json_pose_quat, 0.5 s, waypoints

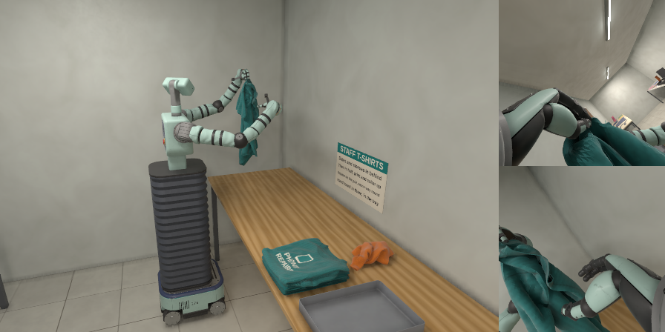R 523 -108 666, -51 85 -14, 86 51 1, 53, tips 13 7 105, 18 72 105, 3 72 105. L 470 42 822, -6 -82 -58, 4 57 -82, 0, tips 13 -38 102, 18 -44 104, 3 -47 104. Base. Camera -184 -2130 960, 28 91 -31, 95 -30 -1
{"right": {"position": [0.523, -0.108, 0.666], "rotation": [0.568, -0.372, -0.658, -0.325], "gripper": 0.053, "thumb": [0.013, 0.007, 0.105], "index": [0.018, 0.072, 0.105], "middle": [0.003, 0.072, 0.105]}, "left": {"position": [0.470, 0.042, 0.822], "rotation": [0.018, -0.034, -0.887, 0.460], "gripper": 0.000, "thumb": [0.013, -0.038, 0.102], "index": [0.018, -0.044, 0.104], "middle": [0.003, -0.047, 0.104]}, "base": [0.000, 0.000, 0.000]}

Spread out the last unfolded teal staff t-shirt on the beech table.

{"right": {"position": [0.554, -0.071, 0.615], "rotation": [0.595, -0.336, -0.664, -0.303], "index": [0.018, 0.072, 0.106]}, "left": {"thumb": [0.016, -0.052, 0.096], "index": [0.017, -0.035, 0.100], "middle": [0.003, -0.042, 0.101]}}
